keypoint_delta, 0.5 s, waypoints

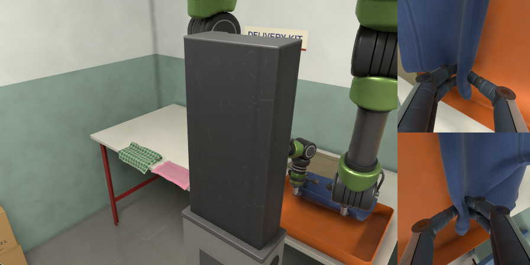R 586 829 985, 30 89 34, 59 -46 67, 3, tips 0 -12 145, 12 7 147, -12 9 147. L 436 828 1117, 30 89 35, -58 46 -67, 3, tips 0 10 144, 12 -10 148, -12 -9 147. Base. Camera 1704, -1 43 90, 100 2 0

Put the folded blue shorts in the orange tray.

R477529472486505487482513482t500527485i500477488m500477488 L477528472487507487482514482t500476487i500524488m500522489 B500500500
